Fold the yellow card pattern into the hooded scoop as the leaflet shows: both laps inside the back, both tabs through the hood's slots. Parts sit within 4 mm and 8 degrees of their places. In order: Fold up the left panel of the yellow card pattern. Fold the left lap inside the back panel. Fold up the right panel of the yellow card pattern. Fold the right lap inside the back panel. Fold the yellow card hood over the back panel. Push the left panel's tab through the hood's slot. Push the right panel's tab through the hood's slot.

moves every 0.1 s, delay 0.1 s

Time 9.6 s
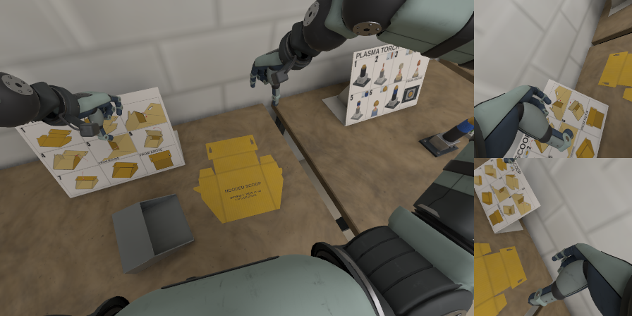C558 R516579345501600500436501577048t513497605i513579606m505537562r492534555e591525291 L429587327499600508484508402035t513495600i513430592m505463563r491467555e386531244 E487558

R510555487500478501500m499500500 L528550501504518501500t500496494e493526521
R510555487500478501500 L528550501504519501500t500498501i500503500m500500499
R510556487500478500500 L528549500505519501500t500501501i500500501
R509555486500478500500 L528549500505518501500t500499498i500499500
R509555486500478500500 L527550500504518501500
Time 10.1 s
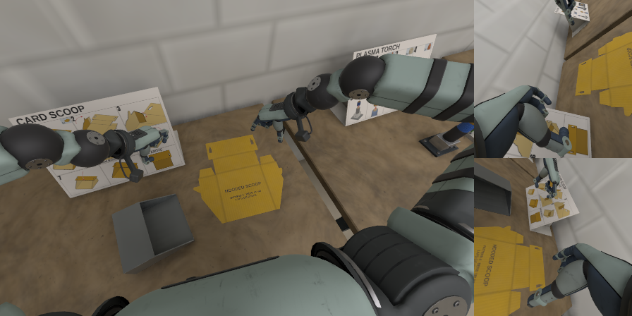C558 R522611338500600500410500543052t513495605i513583606m505537562r492534555e602544295 L445615328500599516451514414032t513492595i513432592m505463562r491467555e384545256 E487558

R510554487500479500500 L527549501504518501500
R510552487500480500500 L525546501504517501500
R508547488501481500500e495519512 L522542501504515500500e510532523
R507539490501484500500 L519535500503512500500e510529519
R505526492500489500500 L513524500502508500500
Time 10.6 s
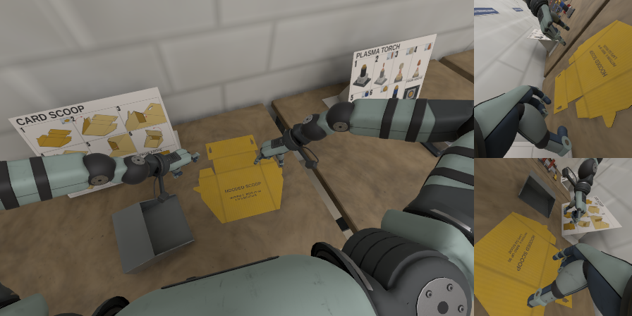C558 R526640331500600500400500505052t513495605i513583606m505537562r492534555e602556299 L459642329504597522426518435032t513491591i513430592m505463562r491467555e388561270 E487558

R503515495500493500500 L507514499502505500500
R501506497
L500501499
L499500499500500500500
hold
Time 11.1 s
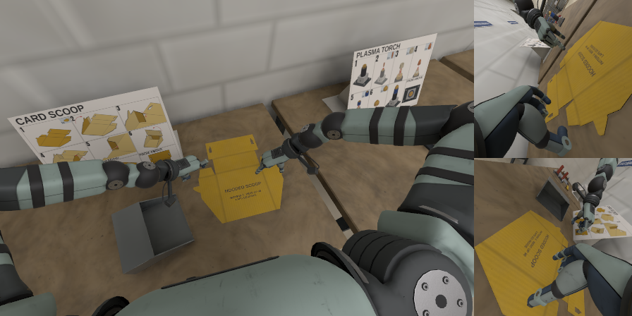C558 R528648329500600500400500493052t513495605i513583606m505537562r492534555e601559302 L463649329506597524421519442032t513491591i513430592m505463562r491467555e391566274 E487558

L500499499
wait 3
R499498498 L499499498
hold
hold
R501506499 L501505500
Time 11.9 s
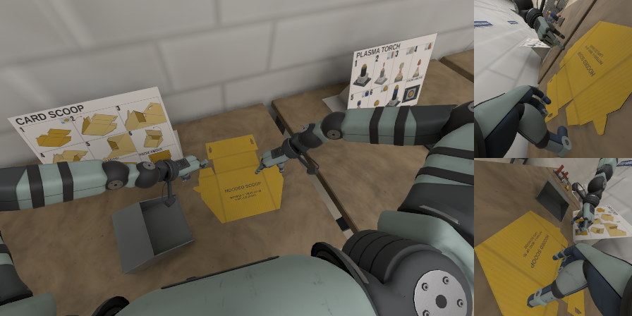C558 R528648329500600500400500493052t513495605i513583606m505537562r492534555e601559302 L463649329506597524421519442032t513491591i513430592m505463562r491467555e390566274 E487558

R503514500 L501513502
R505522502500499500500 L502521504
R505526503 L503526505
R503523501 L502524504
R501517500 L502518502
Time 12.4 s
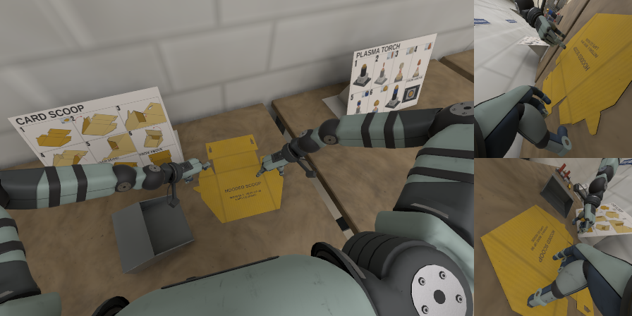C558 R530657330500600499400500492052t513495605i513583606m505537562r492534555e599563304 L464657331506597523420519442032t513491591i513430592m505463562r491467555e393571277 E487558

R500513499501500499500 L502512500
R500510498 L501508499
R501507498 L501506499
R501509498t500505501i501495501m500500499r500500499 L503505500
Rt500510502i501490502m501500497r500500497 L504503502
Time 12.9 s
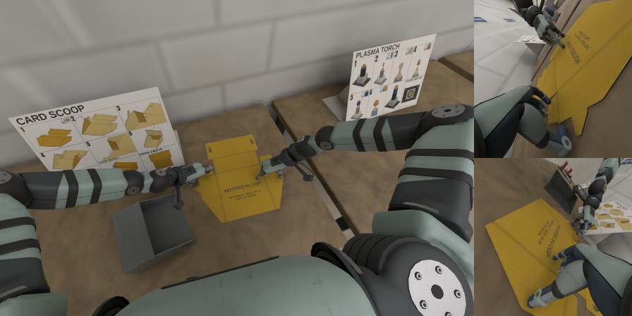C558 R530662331499600501400499492053t513494605i512583606m505537562r492534555e597566307 L465665332506597524420519442032t513491591i513430592m505463562r491467555e396577280 E487558

Rt500512502i501489502 L505503502
R502510499i501490501m500500497r500500498 L506503502
Rt500513502i501489501m500500497r500500498 L507503502
Rt500514502i501488501r500500498 L506503501
Rt500513502i500489502m500500497r500500498 L505503501
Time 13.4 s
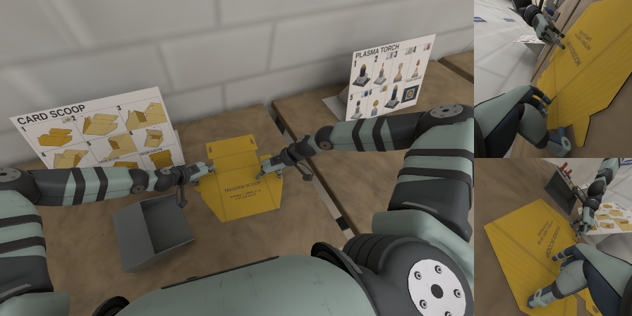C558 R529662332499600501400499492051t513495605i512580606m505537558r492534552e597566308 L468665334505597524420519442032t511492591i513430592m505463562r491467555e398577283 E487558

Rt500510501i500493501r500500498 Lt502499500
Rt501507501i501495501m500500498r500500498 Lt503499500
Rt501508501m500500498r500501498
Rt501507501m500501498 Lt503498500
Rt500505501i500497500m500501499r500501499
Ri500498500m500500501 L503500500t504497499e498506497
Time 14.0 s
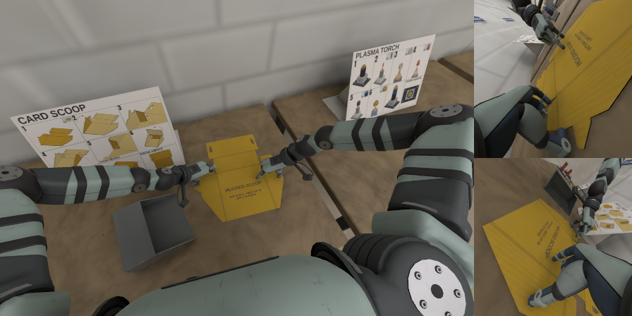C558 R529662332499600501400499492050t512496605i512579606m505538553r492535548e597566308 L469665334505597524420518442033t511492591i513430592m505463562r491467555e399577283 E487558

Rt500504501i500499500m500499502r500500501 L503498500e497503497
Rt500503500i501500500m500499503r500499502 L504495501501500498500
Rt500502500i500501500m500500503r500499503 L505492500502500497500
Rm500500503r500499503 L506490500502500497500
Ri500501500 L506489500502500496500
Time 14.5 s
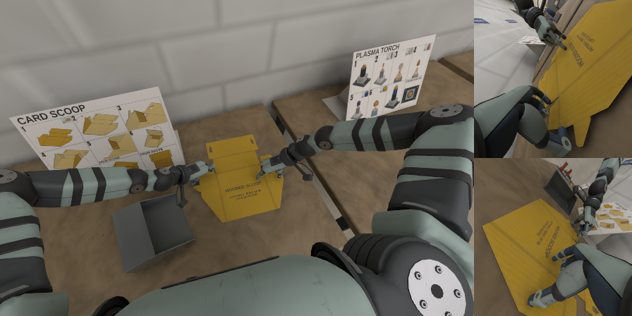C558 R529662331499600501400499492050t513496604i513580606m505537557r492534550e597566308 L468663333507597525421521443032t512491591i513430592m505463562r491467555e397577281 E487558

Ri500502500m500500502r500500502 L507488500503500496500
R504510498t500501501m500500502 L508488501503500496500t503497498
Rt500501500r500500502 L509488501
L511487501501500498500
Rt500505500i500498500 L513487502
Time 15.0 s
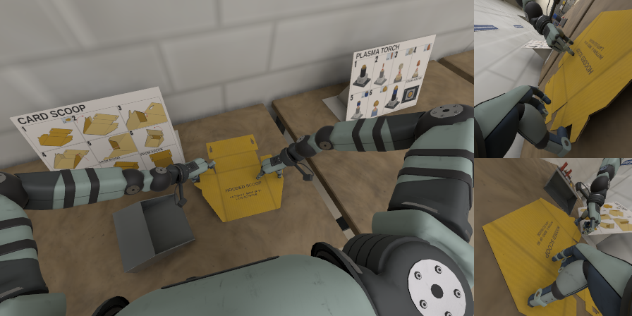C558 R530662331499600501400499492050t513496605i512579606m505537560r492534553e598566308 L470657334511595529422526444032t512491591i513430592m505463562r491467555e396576280 E487558

Rt500508501i500495500m500500498r500500498 L514489502
Rt500506501i500497500m500500497 L513490503499501499500
Rt500505501i500498500r500500498 L515491503498502498500
Rt501504501i501500500 L516492503498502498500
Rt501503501 L517494503498502498500
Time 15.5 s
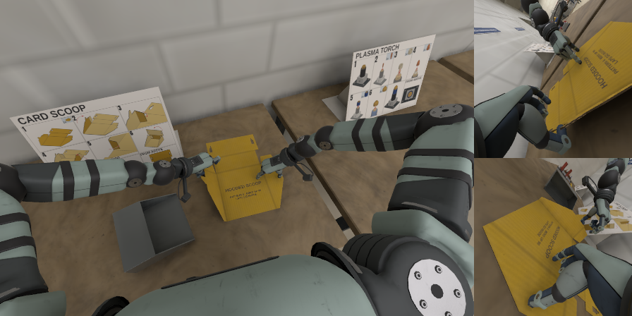C558 R529662331499600501400499492050t512495604i512580606m505537557r492534552e597566308 L475651335514595527421527445029t513489590i513430592m505463562r491467555e397572282 E487558

Ri501501501m500500501 L518496504498503499500t502501500
Rt500502500i500501500m500500502r500500501 L518495504499503499500t501502500
Rt500501500 L518496504499502499500t500502500
Rt500503501i500499500m500500502r500500502 L518499504498503499500t500502500e511504508
Rt500506501i500496500m500500499r500501500 L520503503498504498500t499502500
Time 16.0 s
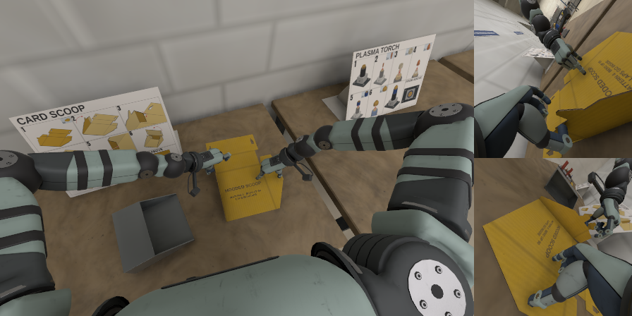C558 R529662331500600501400500492050t513496604i512580606m505537559r492534552e596566308 L485649337517596523419527448031t515490591i513430592m505463562r491467555e403570286 E487558

Rt500507501m500500498r500501498 L521506503498505498500
Rt500511502i500492501m500500497 L519509503496506499500t499501499
Rt501513502i501491501m500500497r500500498 L517511503495506500500
Rt500512502i501492501r500500498 L514511503495506500500t499500499
Rt500515502i501490501m500500498 L512511503496505500500
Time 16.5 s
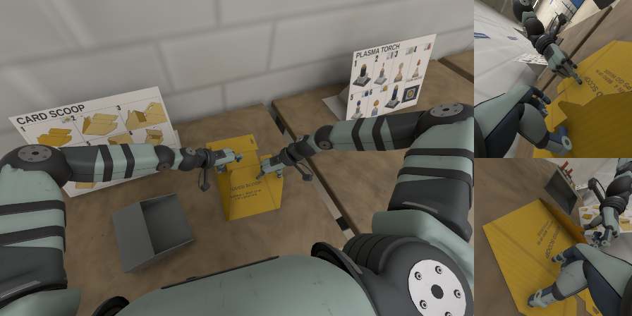C558 R529662331499600501400500492049t513496605i512578607m505537556r492535551e597566307 L495653338521597514414525455032t513491591i513430592m505463562r491467555e411573291 E487558

Rt500516502i501489501m500500498r500501498 L510511502497503501500
Rt500517501i501488500r500501498 L509510502
Rt500517501i501488500m500501498 L507509502499500502500
Rt501517501i501487500r500500499 L504507501
Rt501513501i501488501 L502504500500500501500t500501499
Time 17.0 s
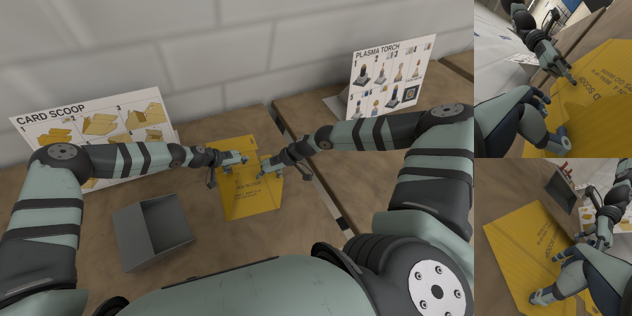C558 R529662331499600501400499492047t512499605i512579606m505537553r492536548e597566307 L499658339519598509412521457032t512491591i513430592m505463562r491467555e418576295 E487558

Rt501509501i501492501 L499502500500500501500
Rt500506501i500496501 L493495499499500501500
Rt500503500i500498500m500500501 L485488496499500501500
Rt500502500i500499500m500500502r500500501 L478484495
Rt500501500i501500500m500499503r500499502 L473486493501500499500
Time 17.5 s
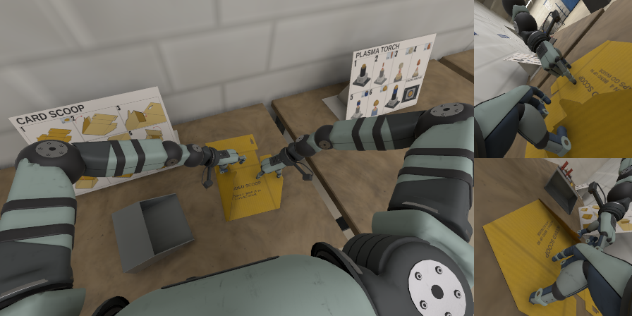C558 R529662331500600501400500492047t512499605i512579606m505538553r492536547e596565307 L495655338518598508412520457031t512491591i513430592m505463562r491467555e416574294 E487558

Rt500499500i500501500m500499504r500499503 L471491492502500497500e471498484
Rr500499503 L470497493502500496500t500501500
Ri500502500m500500503r500499503 L474503494501500496500
Rt500498500m500500503 L480505495501500496500t501500500
Rr500500502 L488504497
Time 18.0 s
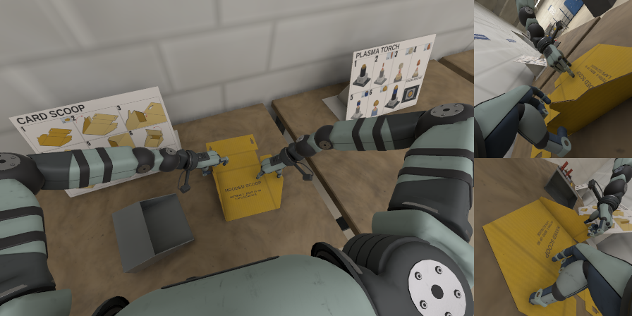C558 R529662331499600501400499492047t512499605i512579606m505537558r492534552e597566308 L480652334523597511413526458032t512491591i513430592m505463562r491467555e402572286 E487558

hold
Rt501500500i500501500 L501501500500500500500
Rt500503500i500498500m500500499 Lt499500500
Rt500504500r500500499 L501500501t499501501i500499502
R503511498t500500501i501500500 L501500506t500505506i500495506
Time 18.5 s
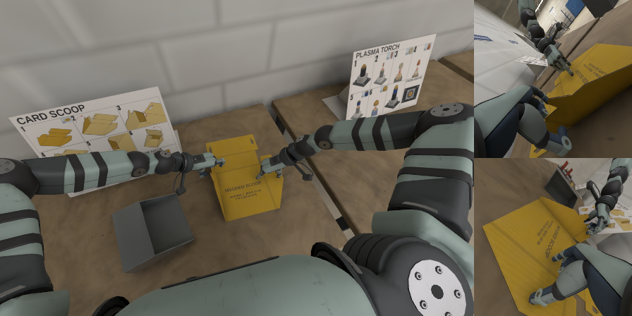C558 R529662331500600501400500492047t512499605i512579606m505537559r492534553e597566308 L478653334525596512414527458032t513491591i513430592m505463562r491467555e400573284 E487558

R502511498499501498500t501495500i501505499m500500502r500500501 L502500512t500509510i500492510
R502512498499501497500t501492498i501509498m500500503r500499503 L503500516t500510511i500493511
R501512498t501491497i501511497m500500503 L503499519t500508507i500494507
R500512498500500496500t500492498i501511497 L503499519t501505503i500496503
Rt500494498i501510496 L502500517t500502501
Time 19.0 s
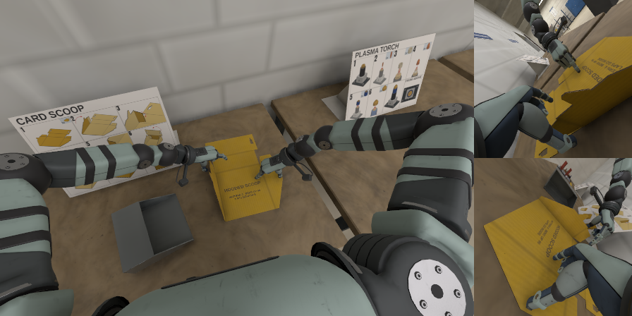C558 R528663331499600501400499492058t513491603i512586605m505536562r492533555e596566308 L479653342524596512413527458050t513503604i512418605m505463562r491467555e403573287 E487558

Ri501506498 L503503512
L506506507
L505507504
L504506502
Rt499500500i502502499 L508504503
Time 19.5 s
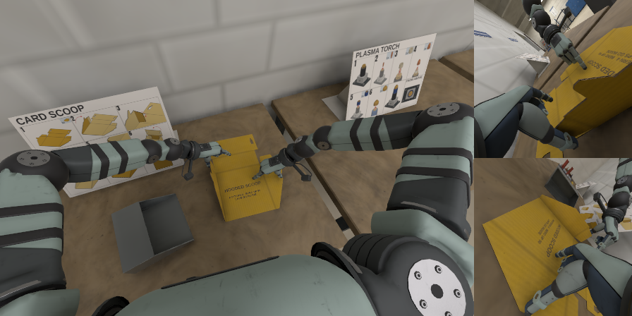C558 R528663331500600501400501492064t513487602i512592603m505536562r492533555e595566308 L482655346524596512414527458052t513505604i512417605m505463562r491467555e408576290 E487558

Rt500501501i502501500 L514502504
L516502504496501500500
Rt500502501i502501500 L515504503492502500500
Rt500503501i502500500 L513504502490502501500
Ri502499501 L512504500489502502500t501497501
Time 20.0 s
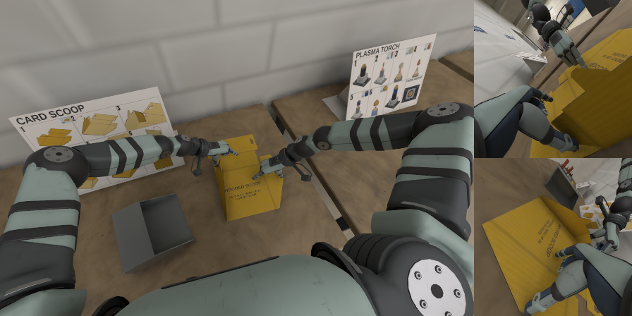C558 R529663331501600501400501492065t513487602i513592603m505536562r492533555e595566308 L490658348524597501412522457055t512507604i512417605m505463562r491467555e418578294 E487558

Rt500503501i502498501 L510503498489502502500t501496501
Rt500504501 L509503495490501502500
Ri502497501 L507502493490501503500t502495501
Ri501496502 L506501492491501503500
Rt499505502 L504499492494500503500t503496501
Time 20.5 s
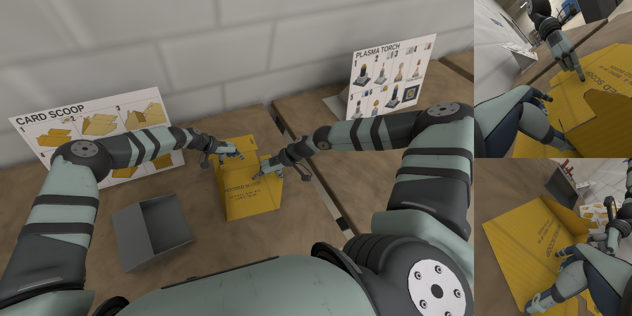C558 R528663331501600501400501493065t513487602i513592602m505536562r492533555e595566308 L495659345519596482410509457052t511504604i512417605m505463562r491467555e427577297 E487558

Ri501495502 L502499490497500504500
Rt499506502i501494502 L500500489499500503500t503498501
Ri502494502 L499500490499500502500t503500501e496501499
L498500494e497502499
Rt500507502i502493503 L499500499t502502500
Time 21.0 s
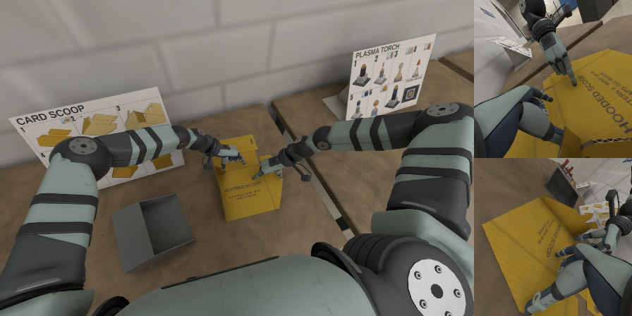C558 R528663331501600501400501493064t513488603i513592602m505536562r492533555e595566308 L495659340514597478410504457049t513502606i512417605m505463562r491467555e426576297 E487558

Ri502492503 L499498508500500499500t502502499
L498496516501500498500
Rt500508502i502491503 L496491521504499499500t501502499
L495487521506499501500t499502499
R502506497i502490503 L496485514506500502500
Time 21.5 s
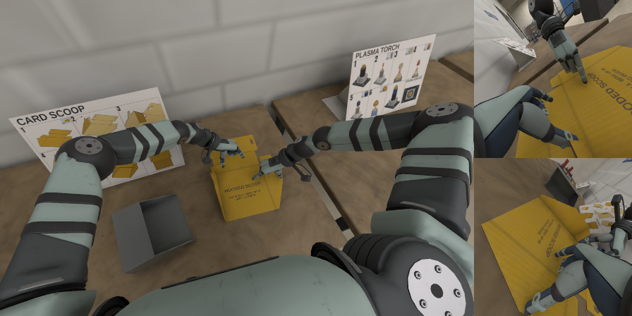C558 R528663331501600501400501493064t513488603i513591603m505536562r492533555e595566308 L494656349515597483410506456052t514504605i512417605m505463562r491467555e429575298 E487558

R502503497t499509502 L498483505507500502500t498500500
R502498497i501490503 L499476499509499504500
R502493497i501490503 L500468495511499505500
R501487498t500503501i500491502e503496497 L501469483509499505500
R500482499500500500500t501496499i500498500 L502475471507500504500
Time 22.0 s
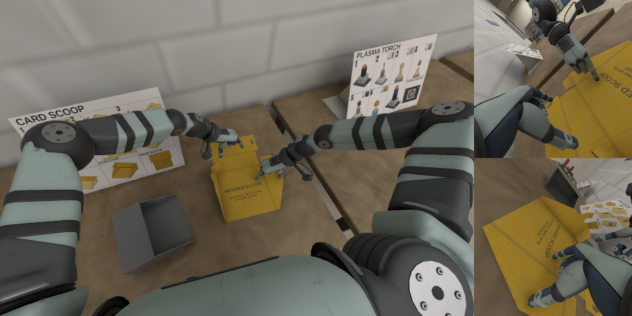C558 R529660330503600500400503493050t512496605i514581606m505536562r492533555e597564306 L494642347508600499410507456052t513504605i512417605m505463562r491467555e424561295 E487558

R501482501501501501500t501494499i499506499 L501484460e483483491
R502485505502503502500t500494499i499508498 L500493453500500501500e482490491
R505489510503504503500i499506498 L501500453499499502500e486494493
R507492514504505505500 L504507455499498502500
R509494516504506506500 L508518462498495503500
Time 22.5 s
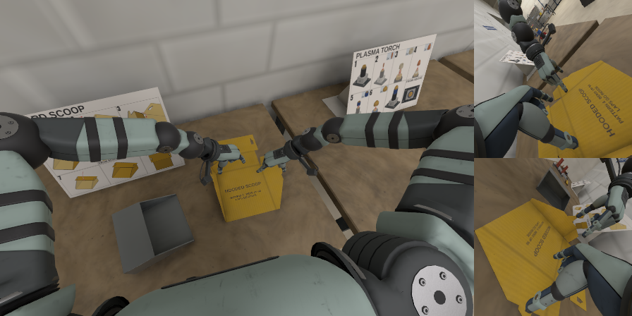C558 R531653334498600504400498497059t512490603i513586605m505536562r492533555e601562303 L495638327504600503411505456052t513504605i512417605m505463562r491467555e416555291 E487558

R510494517505506506500 L509528470498492503500
R510495517505507506500 L508531481499494502500
R509495517505507506500 L504531490499497501500
R507495515505506506500 L500529496
R506496513504505505500 L499526498500499500500
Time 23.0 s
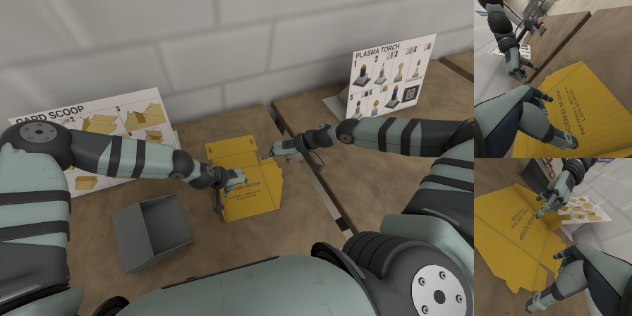C558 R536651344487598514401486509059t512490603i513585605m505536562r492533555e606565297 L499654315500600500415500447052t513504605i512417605m505463562r491467555e420562294 E487558

R504497509503503503500 L499520499
R503498504502502502500 L499515499
R501498501 L500512498e500513501
L500509499
R499499499 L498507499
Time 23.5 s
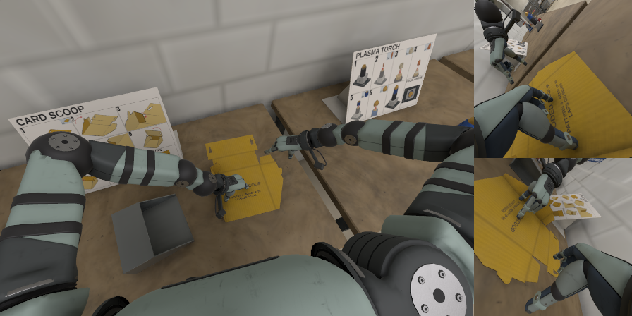C558 R538650348484597518403481513059t512490603i513585605m505536562r492533555e608566295 L499663315500600500415500447053t512506604i512417605m505463562r491467555e422571295 E487558

L498508499
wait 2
Lt501497501i501499500
L497508498
R499499500 Lt501496501
hold
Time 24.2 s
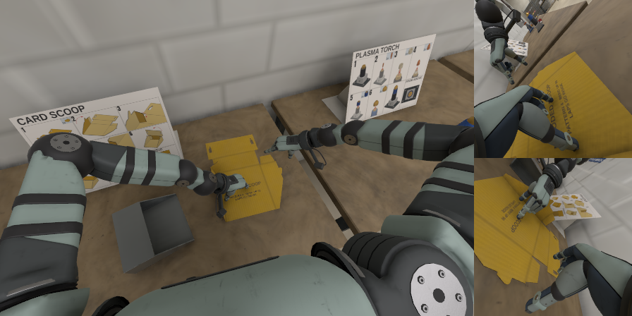C558 R538650349484597518403481513059t512490603i513585605m505536562r492533555e608567296 L499663316501600500415501447053t512506604i512417606m505463562r491467555e422571296 E487558

R499500500 Lt501495501
R499500500
hold
Lt501495501i501499499
hold
Lt501494501
Li501499500
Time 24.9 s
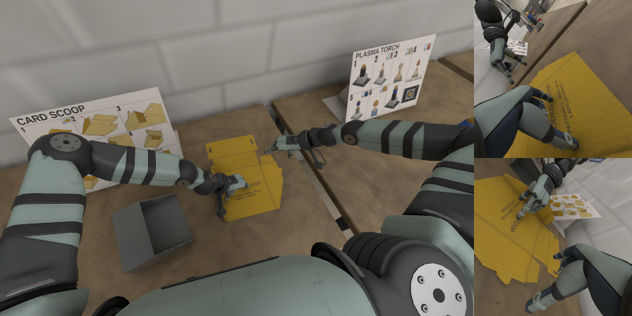C558 R538650349484597518403481513059t512490603i513585605m505536562r492533555e608567296 L499663316500600500415500447054t513506604i513417605m505463562r491467555e422571296 E487558

Lt501493501
hold
hold
Lt501493501
hold
Li501500501
Lt501492502
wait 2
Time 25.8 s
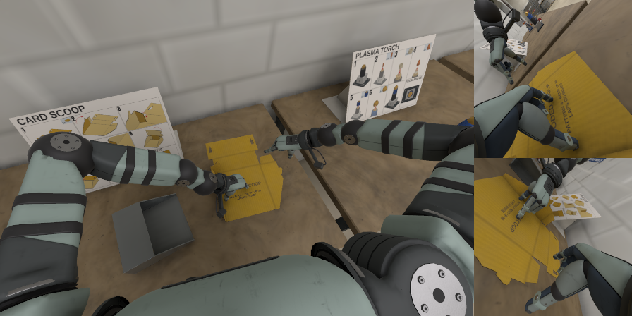C558 R538650349484597518403481513059t512490603i513585605m505536562r492533555e608567296 L499663316500600500415500447053t513506604i513416606m505463562r491467555e422571296 E487558

Li500499500
Lt500492502i500503501
Lt500487502i500509502m500500498r500500498
Lt500481502i500515503m500500497
Lt501479501i501517502r500500497
Lt501479501i501517502m500500497
Li501515502r500500498
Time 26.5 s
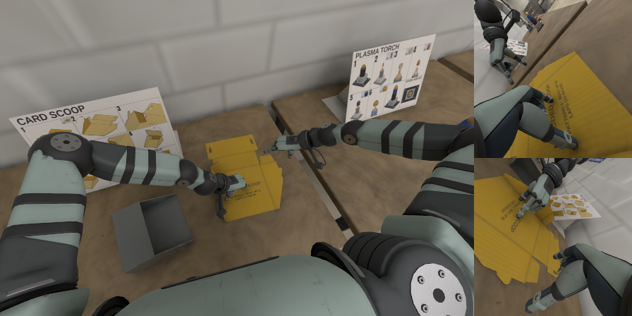C558 R538650349484597518403481513059t512490603i513585605m505536562r492533555e608567296 L499663316500600500415500447047t512502605i512421607m505463559r491467553e422571296 E487558

Lt501485501i501511501m500500497r500500498
Lt501488501i501508501r500500498
Lt501490501i501506501m500500497r500500498
L497510498t501492501i501504500r500499498
Lt501494501i501502500m500500498r500499498
Lm500499499
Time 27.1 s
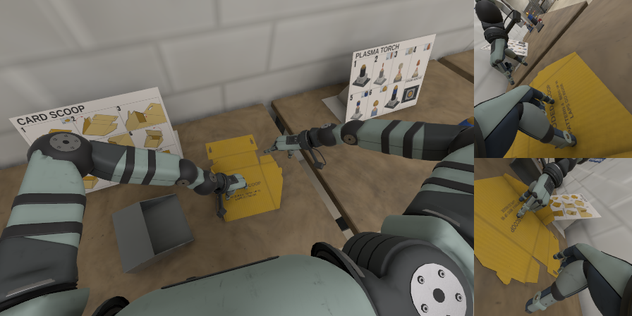C558 R538650349484597518403481513059t512490603i513585605m505536562r492533555e608567296 L499663316500600500415501447046t512501605i512423607m506463554r491466549e422571296 E487558

R500501500t500508501i500497500 Lt500496501i500501500r500499499
R499503500t500510498i500493497 L497510498t500498501i500499500m500500501r500499500
R498505500t500512493i500491492 L498510498t500499500i500498500m500500502r500500502
R498508500t500511489i500492489 Lt501500500i501497500m500501503
R499510500t500507491i500495490 L498510498t501497500i501499500m500500503r500500502
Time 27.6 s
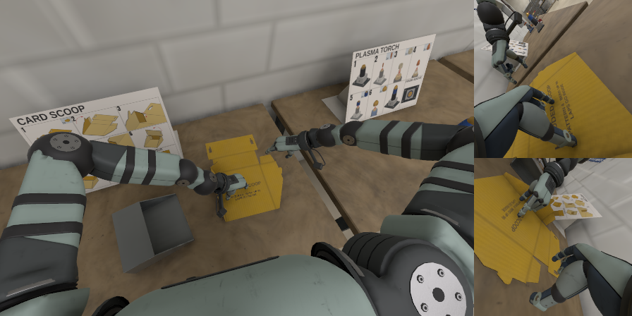C558 R537651349484597518403481513043t513500602i513576603m505536562r492533555e607567297 L499663316501600501415501447046t512502605i512423607m505463554r491465549e422571296 E487558

R499509500t500504494i500497494 Lt501493501i501503500m500500501
R498509499t500503499i500498500 Lt501490501i501506500m500500498r500499499
R498509499t500508499i500493500m500500498r500501498 Lt501491501r500499498
R499510500t500501499i500500499m500500501r500501500 Lt501493501i501503501m500500498
R499510500t500503499i500497498m500500499r500500499 Lt501495501i500502501r500500499
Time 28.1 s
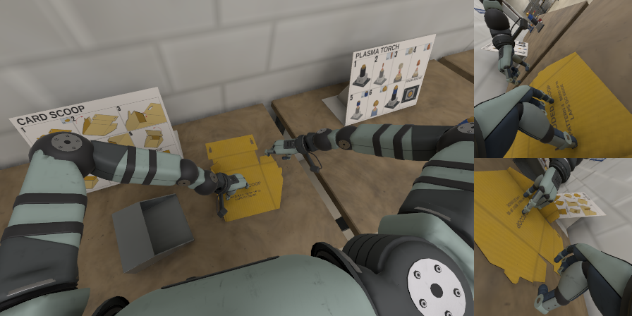C558 R537657349484597518403481513027t513512593i513567594m505537561r492534554e605569299 L500663316501600500415501447049t512503605i512421606m505463555r491464549e423571296 E487558

R498509500t501506499i501493498m500500498r500500498 Lt501497501i501500500m500500501r500501501
R498509500t500498500i500502500m500500501r500500501 Lt501498501i500499500m500500502r500501502
R498509500t500498499i500502499 Lm500500503
R498508499t499495499i499506499m500500502 Lr500501502
R498508499t500497499 Lt501493501i501503500r500500501
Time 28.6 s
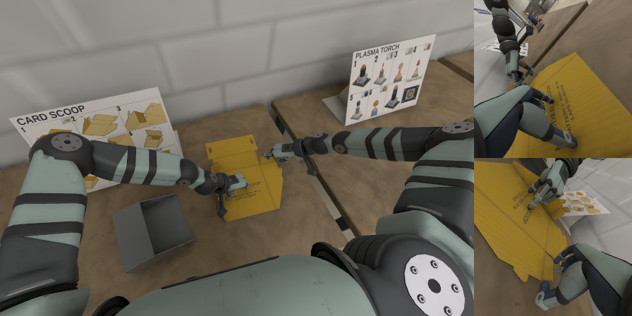C558 R536662349484597518403481513027t513512592i513567592m505536562r492534555e603571301 L500663316501600500415501447048t512503605i512421607m505463556r491465550e423571296 E487558

R497507499 Lt501488501i501509501m500500499r500500499
R496505499t500499500 Lt501482501i501515501m500500498
R495502499 Lt501484501i501513501m500500497r500499498
R494501498 Lt501487501i501510501r500499498
R493501498 Lt501490501i501507501m500500498r500499498
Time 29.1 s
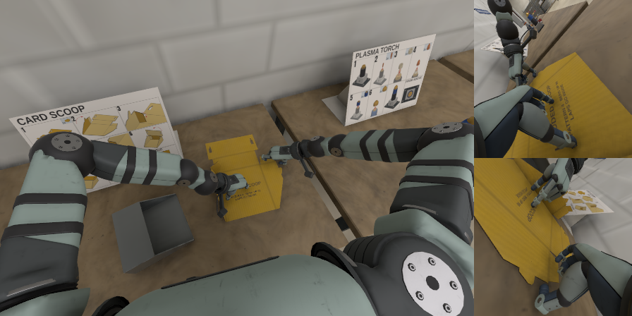C558 R535665349484597518403481513031t513509591i513570591m505536563r492534555e601573303 L500663316501600501415501447048t511502605i512422606m506463555r491465550e423571296 E487558

R493501498 Lt501492501i501505501m500499498r500499498
R495501498 Lt501495501i501502500m500499499r500500499
R496501499t501500500 Lt501496501i501500500m500500501r500500501
R496501499 Lt501497501i501499500m500501503r500501502
Rt502501500 Lt501498501i501498500m500501503r500501503
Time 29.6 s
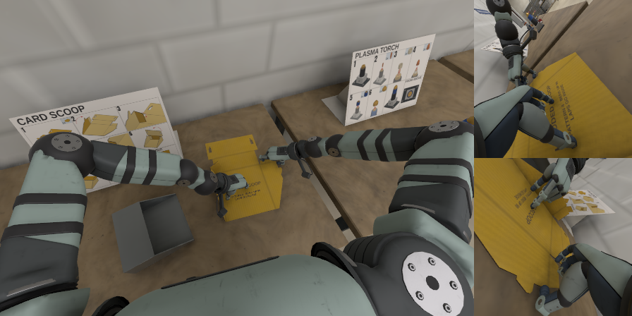C558 R532665348484597518403482513032t511508591i513570591m505536563r492534555e600573304 L500663317501600501415501447048t511503605i512422606m505462553r491464547e422571297 E487558

Lt501499500m500500503r500501503
Rt503501500 Lt501496500i501500500
Rt503502500 Lt501492501i501505501r501500500
R496501498 Lm500500498r500499498
Lt501494501i501502500
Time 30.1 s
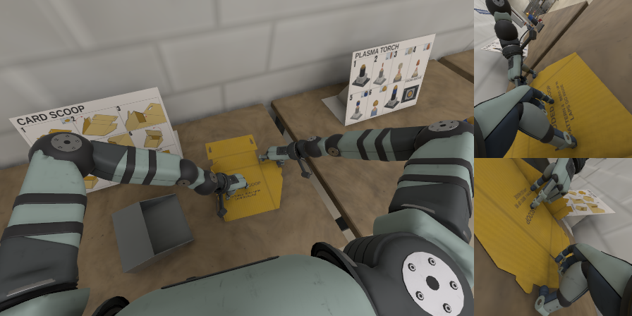C558 R532665349484597518403482513033t512508591i513570591m505536563r492534555e600573304 L500663317501600501415501447048t511503605i512422607m505463557r492465551e422571296 E487558

Lt501495501i501501500
Lt501494501i501502500
R496499498t502503499 Lt501496501i501501500
R496497498500500502500 Lt501497500i501499500m500500501r500501501
R496495498500500503500t503503499 Lt501498500i501498500m500500502
